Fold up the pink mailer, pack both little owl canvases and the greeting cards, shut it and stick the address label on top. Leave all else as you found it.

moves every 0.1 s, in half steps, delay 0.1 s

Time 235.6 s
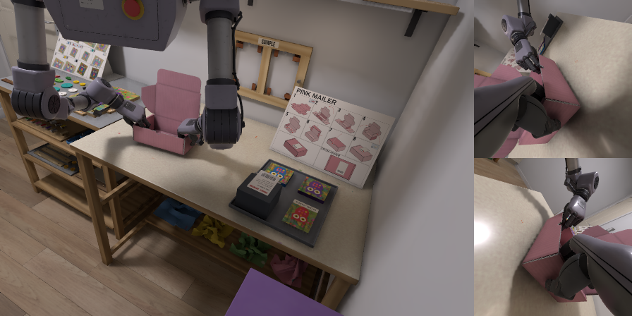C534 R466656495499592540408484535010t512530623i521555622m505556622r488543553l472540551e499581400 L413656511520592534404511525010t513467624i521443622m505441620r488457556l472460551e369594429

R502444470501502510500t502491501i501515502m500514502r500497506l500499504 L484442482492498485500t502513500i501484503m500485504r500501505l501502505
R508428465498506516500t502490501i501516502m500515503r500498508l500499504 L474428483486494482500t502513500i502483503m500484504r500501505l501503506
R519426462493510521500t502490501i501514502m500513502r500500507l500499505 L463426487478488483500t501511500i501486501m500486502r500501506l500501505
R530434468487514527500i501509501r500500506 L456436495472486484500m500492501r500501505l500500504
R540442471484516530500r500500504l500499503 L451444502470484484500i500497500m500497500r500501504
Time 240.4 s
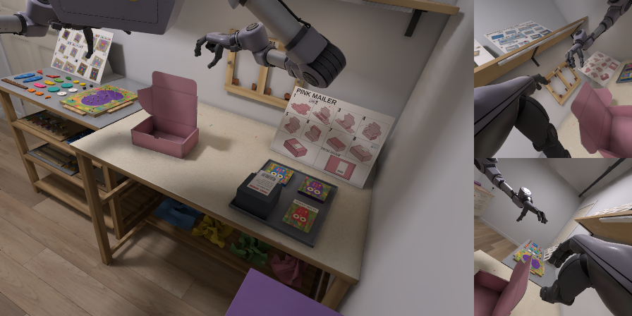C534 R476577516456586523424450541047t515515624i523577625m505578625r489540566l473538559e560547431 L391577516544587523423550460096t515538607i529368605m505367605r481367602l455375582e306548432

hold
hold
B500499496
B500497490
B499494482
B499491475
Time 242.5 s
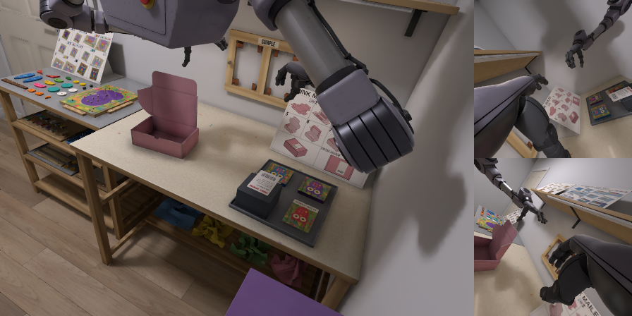C534 R548577451483586547471450581047t515515624i523577625m505578625r489540566l473538559e552547332 L484577509548587487416550522096t515538607i529368605m505367605r481367602l455375582e365548504

B495472412
B495472413
B495472415
B495473418
B495474421
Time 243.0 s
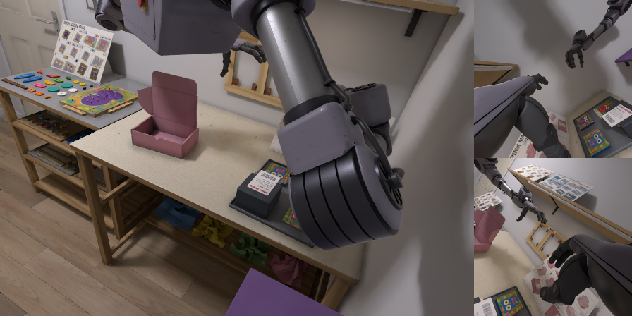C534 R561577407500586550501450586047t515515624i523577625m505578625r489540566l473538559e528547296 L521576483541587472429550549096t515538607i529368605m505367605r481367602l455375582e403548518

B496475424
B497477431
B497479435
B497481439
B497482445
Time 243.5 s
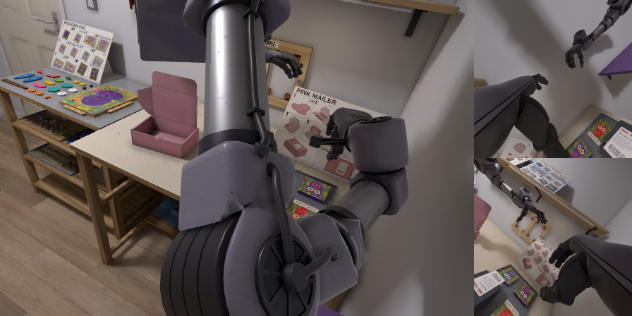C534 R561577374512586549522450584047t515515624i523577625m505578625r489540566l473538559e501547274 L540577458533587463443550565096t515538607i529368605m505367605r481367602l455375582e436548520

B497483450
B498486457
B498488464
B499490471
B499493478
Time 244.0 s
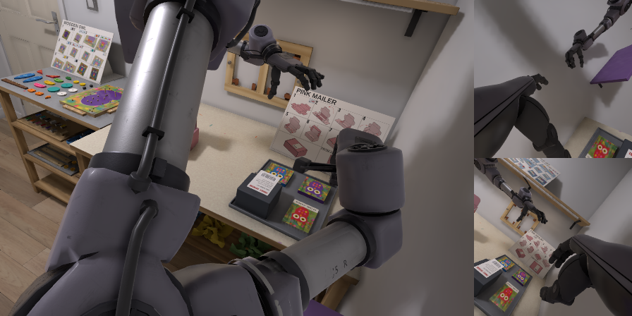C534 R557577356519586547533450580047t515515624i523577625m505578625r489540566l473538559e482547265 L548577441528587458452550572096t515538607i529368605m505367605r481367602l455375582e454548517

B500496485
B500498493
hold
hold
hold
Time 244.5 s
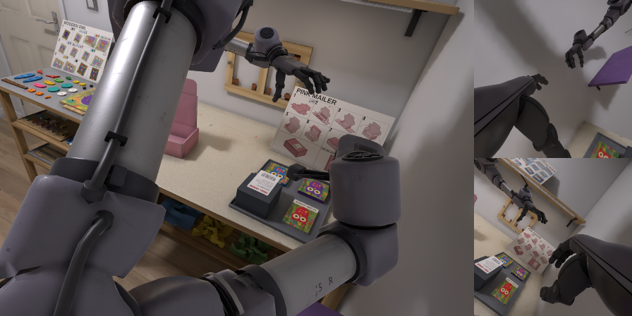C534 R557577354520586546534450579047t515515624i523577625m505578625r489540566l473538559e479547263 L549576439527587458453550573096t515538607i529368605m505367605r481367602l455375582e458548516

hold
hold
L503510510504508500500t500499500i500503503m500502502r500503503l500502502
L507522525508516499500t500496503i499507506m500505506r501506506l501504506
L511532538510524499500t500493505i499510508m500509508r501509508l502507508
L512542546512528500500t500492508i499510508m500510508r501510508l502508509
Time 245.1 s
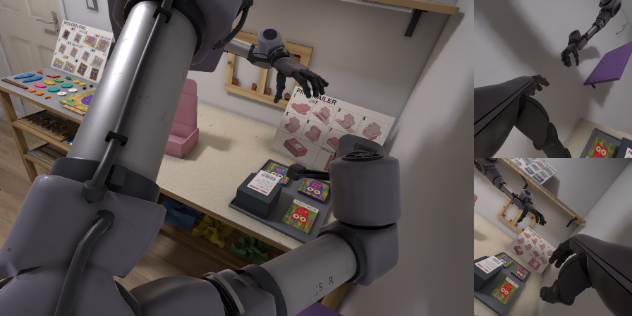C534 R557577354520586546534450579047t515515624i523577625m505578625r489540566l473538559e479547263 L550582445522589460464546581096t515533611i528376612m505374612r482374609l456381589e460550515

L516546550514532498500t500489508i499510508m500511508r501510508l502509509
L516548550516534498500t500489507i499511508m500511508r501510508l502509508
L516548552518534498500t500490505i499505504m500505504r500505503l501505504
L516548552518534500500i499505503m500505503r501505503l501504503
L515550554518534500500t500502500i500503501m500501500r500503502l501503502
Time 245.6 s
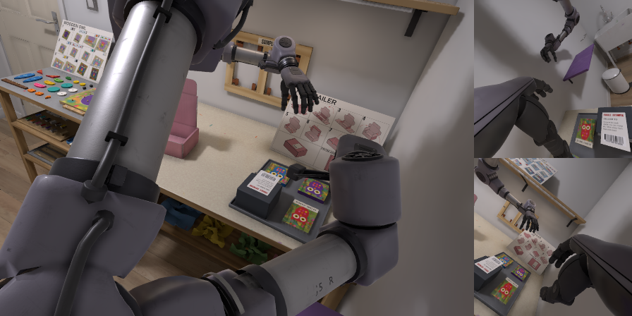C534 R557577354520586546534450579047t515515624i523577625m505578625r489540566l473538559e479547263 L554593458514593466489535593096t515519620i527387620m505385621r483385617l459391598e471561509

L516550550518534500500t499496502i499509503m500505501r500503502
L513554544518534498500t500506496i500501500m500502501
L510558533518534498500t500502497i500498499m500501501
L505566521518534498500t500499500
L505572511520534499500i500498500
